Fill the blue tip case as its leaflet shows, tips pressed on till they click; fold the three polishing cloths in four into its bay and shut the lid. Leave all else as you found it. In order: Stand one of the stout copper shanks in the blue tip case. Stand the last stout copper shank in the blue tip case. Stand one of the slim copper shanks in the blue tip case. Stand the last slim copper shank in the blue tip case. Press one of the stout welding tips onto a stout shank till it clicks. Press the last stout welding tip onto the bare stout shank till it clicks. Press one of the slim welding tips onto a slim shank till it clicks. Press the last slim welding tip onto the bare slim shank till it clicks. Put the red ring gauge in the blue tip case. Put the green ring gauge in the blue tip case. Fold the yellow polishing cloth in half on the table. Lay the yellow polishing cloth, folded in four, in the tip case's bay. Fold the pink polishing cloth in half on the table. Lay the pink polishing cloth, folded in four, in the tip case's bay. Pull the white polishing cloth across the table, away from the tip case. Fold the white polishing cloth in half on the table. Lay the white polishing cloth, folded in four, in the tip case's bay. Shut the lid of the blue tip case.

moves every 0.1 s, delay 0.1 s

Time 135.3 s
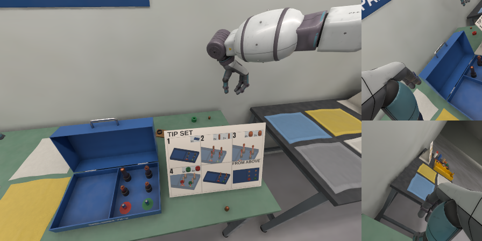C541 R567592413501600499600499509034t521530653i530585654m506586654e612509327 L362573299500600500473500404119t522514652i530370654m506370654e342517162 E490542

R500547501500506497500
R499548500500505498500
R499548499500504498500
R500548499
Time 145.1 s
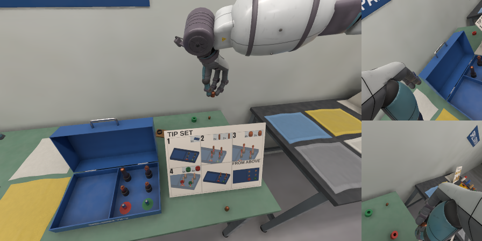C541 R530572376500600500579500562007t521543653i530565654m506574655e615498321 L362573299500600500473500404119t522514652i530370654m506370654e342517162 E490542

R465500468499485501500e489492503
R465502468499485501500i500498499
R466502469500485500500
R466503469500485500500
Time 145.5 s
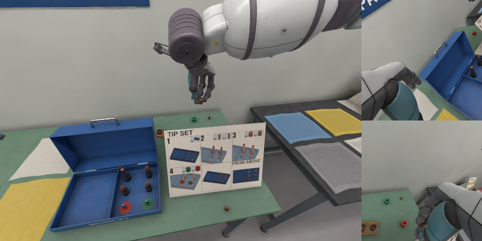C541 R516572363501600500563499578007t521543652i530566653m506574655e610495322 L362573299500600500473500404119t522514652i530370654m506370654e342517162 E490542

R466504469499485501500
R466503469499485501500e482493506
R466503468499484501500
R466502468499484501500
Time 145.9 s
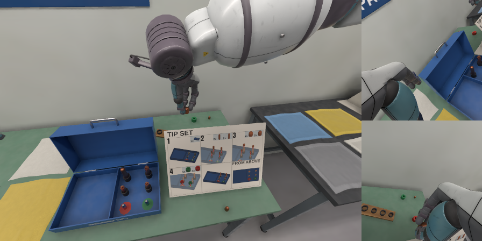C541 R501573349501600500544499590007t521543652i530566653m506574655e602493325 L362573299500600500473500404119t522514652i530370654m506370654e342517162 E490542

R466503468499485501500
R466503469500485500500
R466504469500485500500e472493507
R466505470499485501500
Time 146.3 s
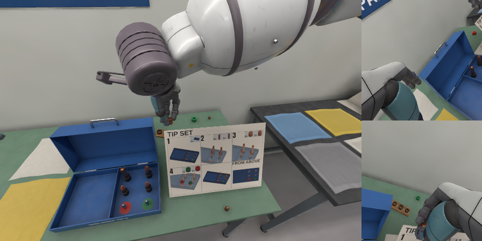C541 R487575336501600501522499597007t521543652i530566653m506574655e591491329 L362573299500600500473500404119t522514652i530370654m506370654e342517162 E490542

R467507471499485501500
R471517477500485500500
R475527484500485500500
R478536490500485500500e480519513
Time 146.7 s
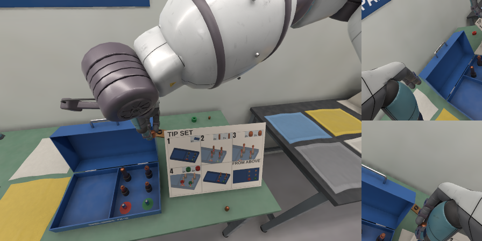C541 R474580325501600501500499600007t521543652i530566653m506574655e579490332 L362573299500600500473500404119t522514652i530370654m506370654e342517162 E490542

R480540494501486500500e480521513
R481542495501486500500e481525513
R482542496501487500500m500489495e481526512
R486543501501490501500e485528512
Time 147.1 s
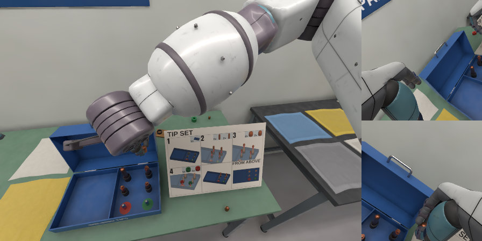C541 R465596321502600502479499598007t521543652i530566653m506574655e569499337 L362573299500600500473500404119t522514652i530370654m506370654e342517162 E490542

R489543508501494501500e489529510 Le500500501
R494546513500497501500e494533510
R496543516e496530508
R498541513e496529507
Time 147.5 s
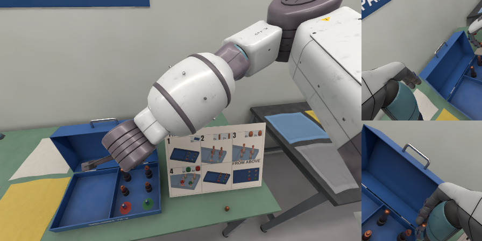C541 R461615325502600503471498596007t521543652i530566653m505574654e563511342 L362573299500600500473500404119t522514652i530370654m506370654e342517162 E490542

R499536509e494526505
R500527505
R500517502
R500508502t499510497i499498500m501491496
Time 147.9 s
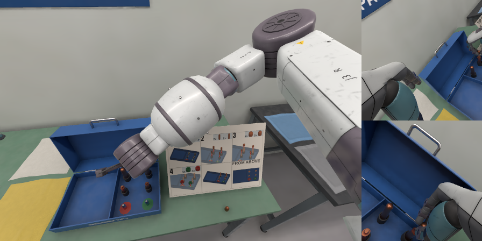C541 R460628328501600503471498596007t521543652i530566653m505574654e561522344 L362573299500600500473500404119t522514652i530370654m506370654e342518162 E490542

Rt499508498i499499500m501492497
hold
hold
hold
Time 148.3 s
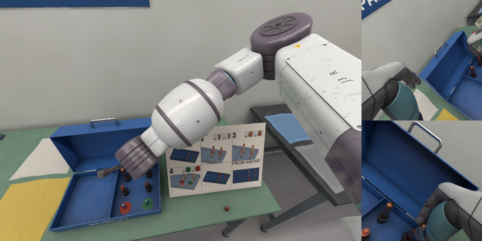C541 R460630328501600503472498596007t521542653i530566654m505574655e560523344 L362573299500600500473500404119t522514652i530370654m506370654e342518162 E490542

R500501500
R500502500
R500502500500500501500
R500502500
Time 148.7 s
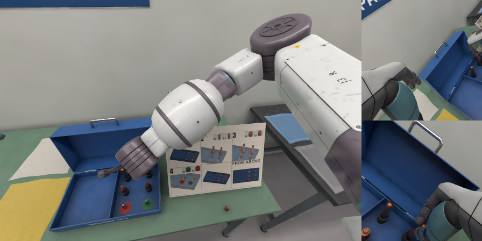C541 R460630328501600503472498596007t521542653i530566654m505574655e560524345 L362573299500600500473500404119t522514652i530370654m506370654e342518162 E490542

R500502500
R499502501499500501500
R499502501
R500502500
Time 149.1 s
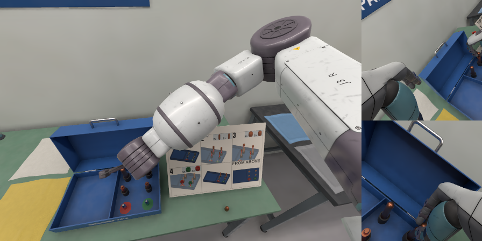C541 R460631328499600502472498596007t521542653i530566654m505574655e561525345 L362573299500600500473500404119t522514652i530370654m506370654e342518162 E490542

R501502500
R500502500500500501500
R500502500
R500503500
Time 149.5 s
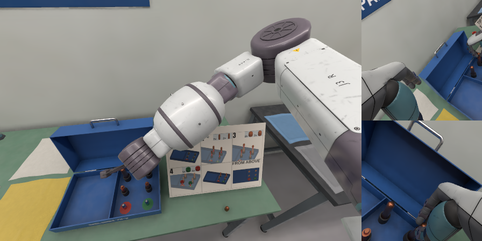C541 R460632328499600502472498596007t521542653i530566654m505574655e561526345 L362573299500600500473500404119t522514652i530370654m506370654e342518162 E490542

R500503500
R500502500
R500502500t498509498
R500502500
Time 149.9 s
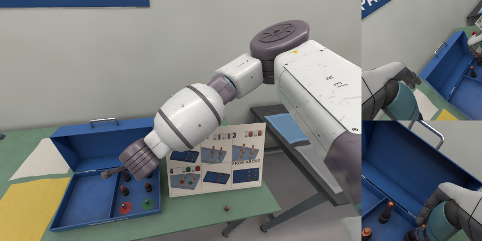C541 R460633328498600502472498596007t521542653i530566654m505574655e561527345 L362573299500600500473500404119t522514652i530370654m506370654e342518162 E490542

R500502500
R500502500
R500503500
R500503500
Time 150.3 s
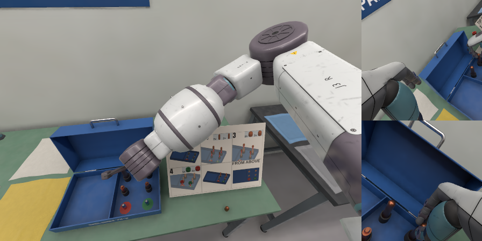C541 R459634328498600502472498596007t521542653i530566654m505574655e561527345 L362573299500600500473500404119t522514652i530370654m506370654e342518162 E490542

R500503500t499511496
R500500500t499512496i500497499m501491496
Rt499513496
hold
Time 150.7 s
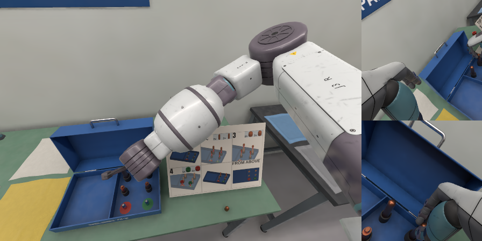C541 R459634328499600502472498596007t521543653i530566654m505574655e561528345 L362573299500600500473500404119t522514652i530370654m506370654e342518162 E490542

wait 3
Rm501490496
Rt499516495i500495498m501489495
R500501500t499517494
hold
R500502500
Rt499519493i499494498m501487494
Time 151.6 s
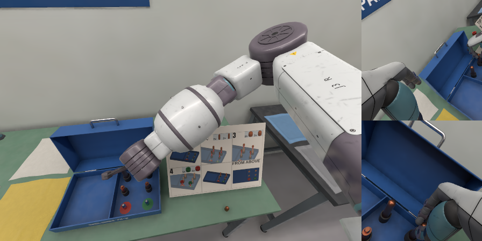C541 R459634328499600502472498596006t521544653i530565653m505574655e561528345 L362573299500600500473500404119t522514652i530370654m506370654e342518162 E490542

R500502500t499517494i499495498
Rt500520493i499494498
R500503500t500522492i500493497m502486493
Rt500523491i500492497m502485493
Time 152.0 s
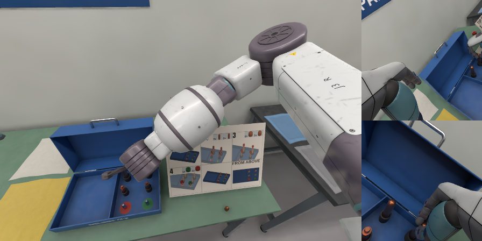C541 R459634328499600502472498596005t521544652i530565653m505574654e561528345 L362573299500600500473500404119t522514652i530370654m506370654e342518162 E490542

R500503500
R500504500
hold
R500504500i499496498
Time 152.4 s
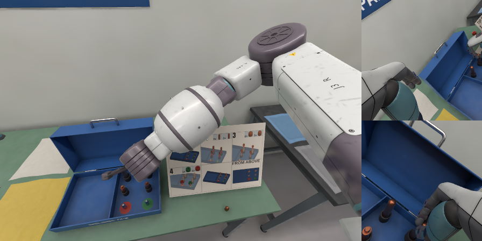C541 R459635329499600502472498596003t521545652i530562653m505575654e561528345 L362573299500600500473500404119t522514652i530370654m506370654e342518162 E490542

hold
R500505500
hold
hold
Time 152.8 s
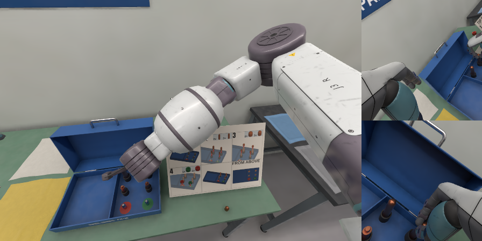C541 R459635328499600502472497596003t521545652i530563652m505576654e561528345 L362573299500600500473500404119t522514652i530370654m506370654e342518162 E490542

R500505500
hold
R500506501
hold
R500506500i500496499m501483492
R500506500
R500507500
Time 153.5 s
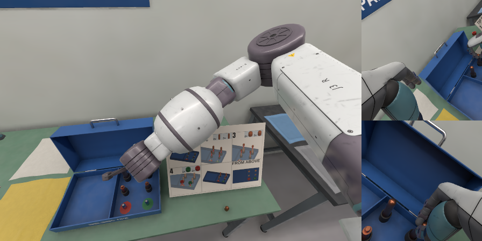C541 R459635329499600502472497596003t521545652i530563653m505575654e561529345 L362573299500600500473500404119t522514652i530370654m506370654e342518162 E490542

hold
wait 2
R500505500
hold
hold
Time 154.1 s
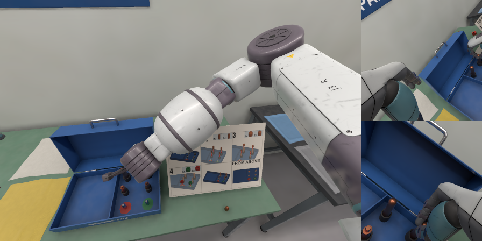C541 R459636328499600502472497596003t521545652i530562653m505575654e561529345 L362573299500600500473500404119t522514652i530370654m506370654e342518162 E490542

Ri499497499m502482492
R500502501
R500501500
R500499500
R500498500
R500497500
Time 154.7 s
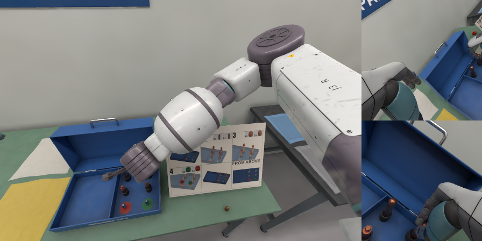C541 R460636328499600502472498596003t521545652i529563653m505575654e561529345 L362573299500600500473500404119t522514652i530370654m506370654e342518162 E490542

R500497500
hold
hold
hold
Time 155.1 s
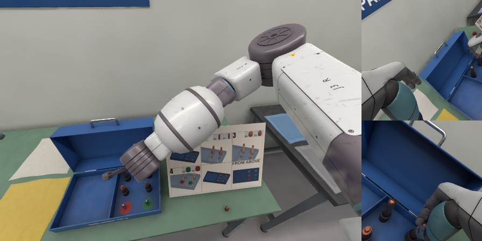C541 R460635328499600502472498596003t521545652i529563653m505575654e561528345 L362573299500600500473500404119t522514652i530370654m506370654e342518162 E490542

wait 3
R500501500m502481491
R500502500
R500502500
R500502500
R500502500
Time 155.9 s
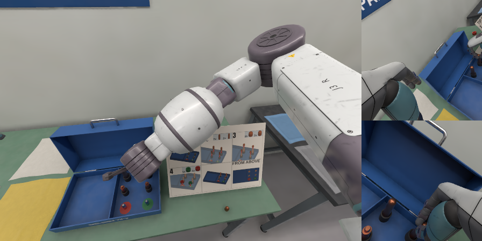C541 R460636328499600502472498596003t521545652i529563653m504575654e561529345 L362573299500600500473500404119t522514652i530370654m506370654e342518162 E490542

R500503499
hold
R500504500
R500505501
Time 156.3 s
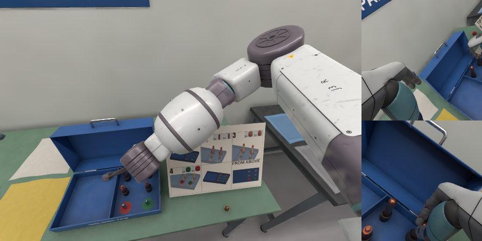C541 R459636328498600502472497596003t521545652i529563653m504575654e561529345 L362573299500600500473500404119t522514652i530370654m506370654e342518162 E490542

R500506500
R501507500
R501508500
hold
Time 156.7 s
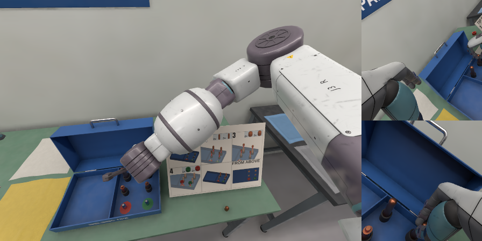C541 R459636329498600503471497596003t521545652i529562653m504575654e561530346 L362573299500600500473500404119t522514652i530370654m506370654e342518162 E490542

R500509500t499521492i500497498m502483492
hold
Rt503522492i500491495m502490497
hold
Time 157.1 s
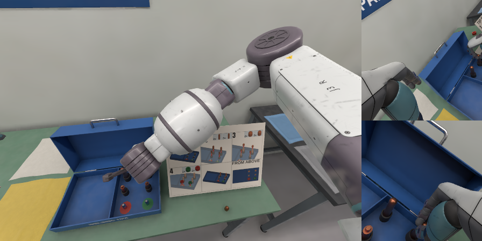C541 R459637329498600503471497596003t521545652i530562652m504575653e560530346 L362573299500600500473500404119t522514652i530370654m506370654e342518162 E490542

hold
R500503501t502519493m502487495
R500498501t502520492m501487495
R500497500
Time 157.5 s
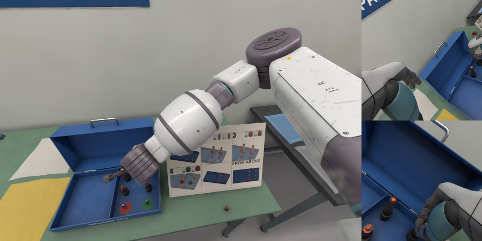C541 R459637328499600502471497596000t522547652i530558650m505577655e561530345 L362573299500600500473500404119t522514652i530370654m506370654e342518162 E490542

R500496500t501514495i499498499m501489496
Rt502515495i499497499m501488496
R500498500t502518493i499495498m501487495
Rt502517494
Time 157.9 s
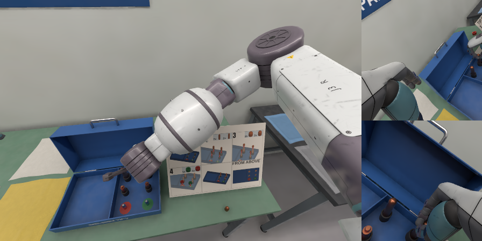C541 R459636328498600502472498596001t522547652i529560651m505577656e561530345 L362573299500600500473500404119t522514652i530370654m506370654e342518162 E490542

Rt501517494
Rt502519493i500494498
Rt501514495i500495498m501490496
Rt500504499i500498499m500497499
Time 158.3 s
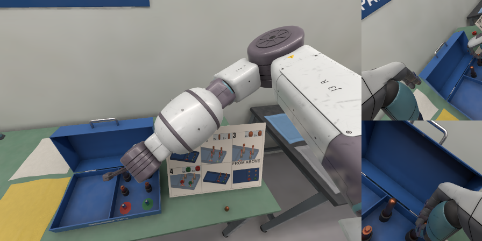C541 R459636328498600502472498596000t523548652i529560651m504577656e561529345 L362573299500600500473500404119t522514652i530370654m506370654e342518162 E490542

Rt500499500i500501500m500501500
hold
Rt500499500i500502500
Ri500502500m500501500
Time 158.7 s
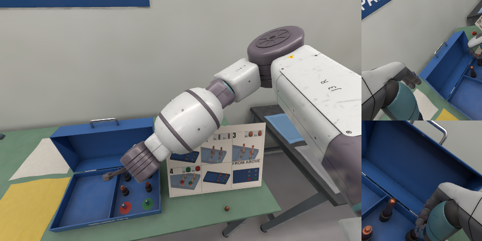C541 R459636328498600502472498596003t523546652i529560651m504579656e561530345 L362573299500600500473500404119t522514652i530370654m506370654e342518162 E490542

Rt500498499i500504500m500503499
Rt500493500i500512502m501506499
Rt499489501i500515503m501507499
Ri501516502m501503499
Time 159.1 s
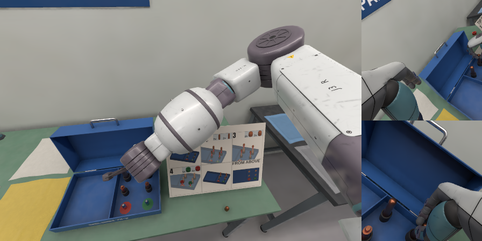C541 R459636328498600502472498596010t522543652i529566652m504581655e561529345 L362573299500600500473500404119t522514652i530370654m506370654e342518162 E490542

Rt499494501i501510502
Ri501506501m501498500
hold
Rt500499500
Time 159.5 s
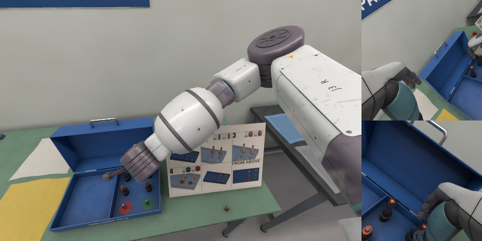C541 R459636328498600502472498596029t521533653i530582655m506584655e561529345 L362573299500600500473500404119t522514652i530370654m506370654e342518162 E490542

Ri500501500
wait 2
R500495500
R500489500
R501478499500501500500
R502469497
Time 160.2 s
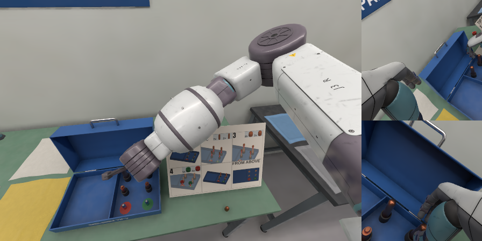C541 R459634328499600502472498596030t521533653i530583655m506583655e562528345 L362573299500600500473500404119t522514652i530370654m506370654e342518162 E490542

R503461493499502500500e506470495
R505457490499504499500
R506455488499506499500
R508456489498507499500
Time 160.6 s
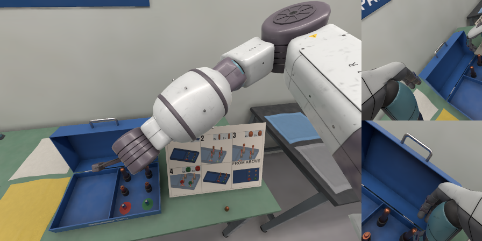C541 R461618326499600501475498597030t521533653i530583655m506583655e564517343 L362573299500600500473500404119t522514652i530370654m506370654e342517162 E490542

R512457496498508499500
R516458503499509499500e516470489 Le500499500
R519459509500511499500
R521459512500512499500
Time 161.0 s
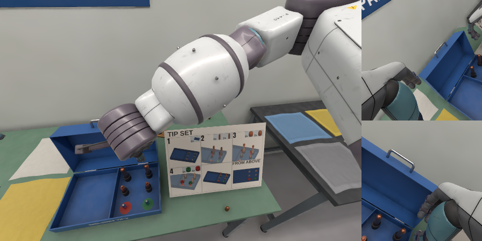C541 R466600324499600500486500599030t521533653i530583655m506583655e570505339 L362573299500600500473500404119t522514652i530370654m506370654e342517162 E490542

R521459513499512499500
R521460514499511499500
R522466518500511499500e524480486
R524473522500511499500
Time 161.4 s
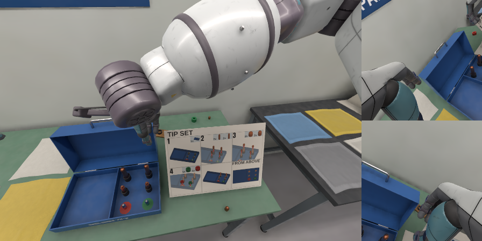C541 R476581330499600500505500600030t521533653i530583655m506583655e583494333 L362573299500600500473500404119t522514652i530370654m506370654e342517162 E490542

R528484528500510499500
R530492533500509500500
R531496536500509500500
R531497537500509499500e527503491
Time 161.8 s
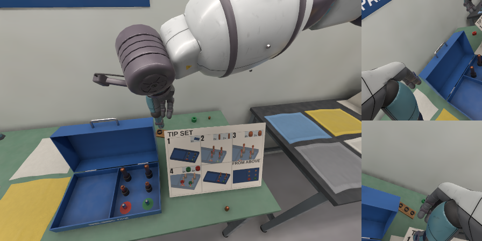C541 R486575340499600500518501598030t521533653i530583655m506583655e593493330 L362573299500600501473501404119t522514652i530370654m506370654e343517162 E490542

R530497536501509499500
R530497535501509499500
R530497535501509500500
R531497537500509500500
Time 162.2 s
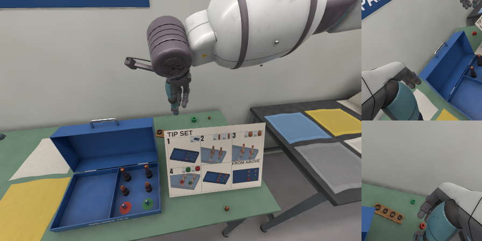C541 R499574356500600499531501595030t521533653i530583655m506583655e604496326 L362574299500600500473500404119t522514652i530370654m506370654e342518162 E490542

R531497537500509500500e518504492
R531497536501509500500e515502492
R530497535501509499500
R530497535501508499500
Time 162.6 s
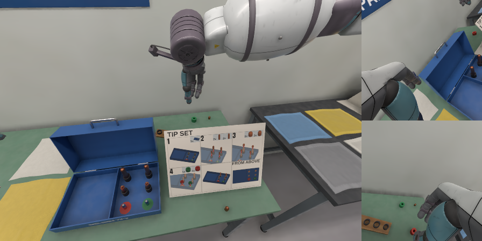C541 R512573371499600499543501590030t521533653i530583655m506583655e612498322 L362573299500600500473500404119t522514652i530370654m506370654e342517162 E490542

R529499536501509500500
R528502537501509500500
R526508538500509499500
R523514538500510499500e497507505
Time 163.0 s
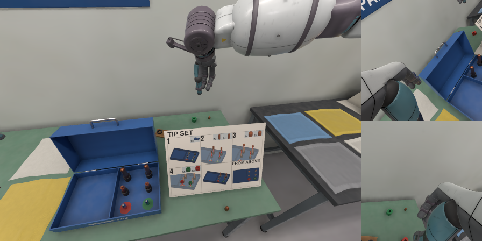C541 R524572387499600499554501584030t521533653i530583655m506583655e616501321 L362573299500600501473500404119t522514652i530370654m506370654e342517162 E490542

R521517538501510500500e493507507
R520517539501510500500
R520518538501510500500
R520518538501510499500
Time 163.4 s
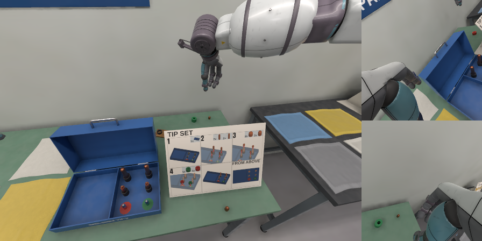C541 R534578403500600499566501575030t521533653i530583655m506583655e614505324 L362573299500600500473500404119t522514652i530370654m506370654e342517162 E490542

R520518539501510499500
R520518539501510500500
R519519538502510500500
R518521535502509499500
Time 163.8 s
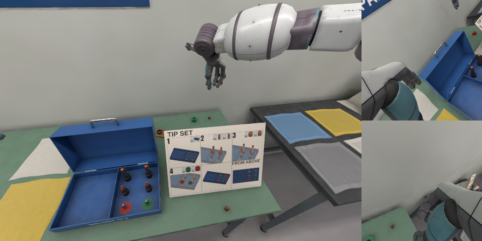C541 R544587422499600499578501563030t521533653i530583655m506583655e607512330 L362573299500600500473500404119t522514652i530370654m506370654e342517162 E490542

R513528528501508498500
R508536521501507498500
R502542516502505497500e480517512
R500545512502504497500
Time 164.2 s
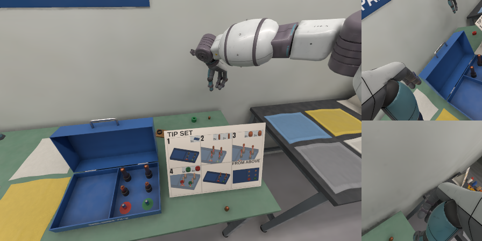C541 R549597432501600499584500554030t521533653i530583655m506583655e601518334 L362573299500600500473500404119t522514652i530370654m506370654e342517162 E490542

R499546508501504497500
R499548506501503498500
R499548504501502499500
R500547502501501499500
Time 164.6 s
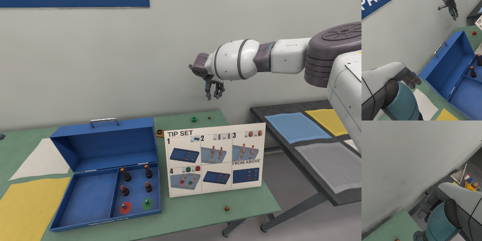C541 R549617437505600500587496549030t521533653i530583655m506583655e594527339 L362573299500600500473500404119t522514652i530370654m506370654e342517162 E490542

R500542500
R500536499
R499526499
R499516500
